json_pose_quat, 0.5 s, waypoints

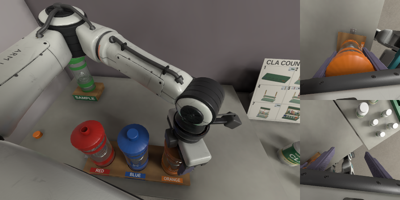R 366 -308 277, 1 0 -100, -50 -86 -1, 100. L 300 -1 100, 1 -1 -100, -84 -54 0, 83. Base. Head 21 48. Camera 142 28 510, 63 24 -74, 36 -93 0
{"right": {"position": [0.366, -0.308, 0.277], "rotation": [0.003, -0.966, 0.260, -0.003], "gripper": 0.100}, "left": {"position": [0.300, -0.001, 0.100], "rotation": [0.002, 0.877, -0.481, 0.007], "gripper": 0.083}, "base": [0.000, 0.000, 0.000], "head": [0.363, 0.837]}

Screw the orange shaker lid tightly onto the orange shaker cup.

{"right": {"position": [0.368, -0.309, 0.276], "rotation": [0.003, -0.966, 0.260, -0.002]}, "left": {"position": [0.298, 0.000, 0.082], "rotation": [0.000, 0.814, -0.580, 0.004], "gripper": 0.070}}
